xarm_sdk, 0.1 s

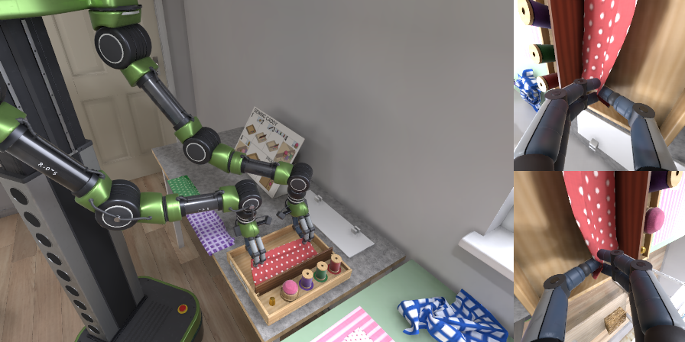R 565 67 67, 41 -34 -85, 65 -54 53, 0, tips 0 -7 144, 12 5 146, -12 6 145. L 689 215 67, 41 -34 -85, -65 54 -53, 0, tips 0 7 144, 12 -7 145, -12 -6 146. Base. Camera 776 -527 837, -28 78 -56, 94 34 0
right.set_servo_cartesian([564.7, 67.3, 66.9, 147.8, 0.0, 50.0])
right.set_gripper_position(0)
right.move_thumb(0.0, -7.2, 143.7)
right.move_index(11.5, 5.5, 145.6)
right.move_middle(-11.5, 6.0, 145.3)
left.set_servo_cartesian([689.4, 215.4, 66.9, -147.9, 0.1, -129.8])
left.set_gripper_position(0)
left.move_thumb(0.0, 7.0, 143.7)
left.move_index(11.5, -6.9, 145.5)
left.move_middle(-11.5, -5.6, 145.6)
base.move(0.0, 0.0, 0.0)

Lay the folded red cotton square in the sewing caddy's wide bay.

right.set_servo_cartesian([541.6, 86.1, 51.3, 150.3, 0.0, 50.3])
right.move_thumb(0.0, -5.4, 142.9)
right.move_index(11.5, 4.2, 145.2)
right.move_middle(-11.5, 4.5, 144.6)
left.set_servo_cartesian([665.7, 234.5, 51.2, -150.4, 0.1, -129.8])
left.move_thumb(0.0, 5.6, 143.2)
left.move_index(11.5, -6.6, 145.1)
left.move_middle(-11.5, -3.6, 144.7)
base.move(-0.1, 0.2, 0.0)
